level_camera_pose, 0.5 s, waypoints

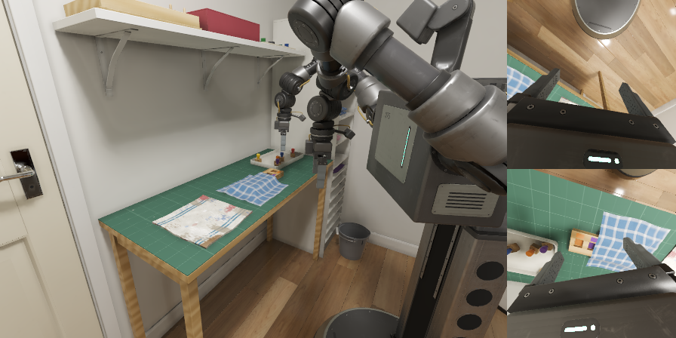R 142 295 1148, 0 100 0, -13 0 -99, 110. L 200 284 710, 0 100 0, -13 0 -99, 110. Base. Camera 1263, 0 34 94, 100 0 0
R536574537500600500487500401110 L550571427500600500487500401110 B500500500

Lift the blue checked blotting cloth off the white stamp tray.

B499500331
